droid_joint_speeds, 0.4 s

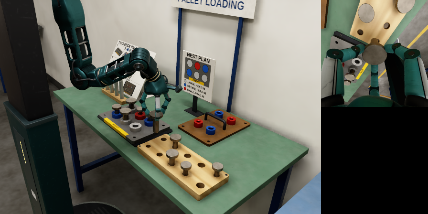R joints 66 0 119 34 -96 130, 264 -266 1002, 0 0 -100, -100 9 0, 49, tips 0 -33 152, 29 17 152, -28 16 152. Torso joints 841. Base. Camera -387 -977 1511, 62 65 -45, 73 -68 1

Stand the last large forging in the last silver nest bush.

[-0.42, -0.35, 0.37, 0.11, -0.15, -0.20, 0.77, 0.000, 0.000, 0.000, 0.000, 0.000, 0.000, 0.000, 0.000, 0.000, 0.000, 0.000, 0.000, 0.000]
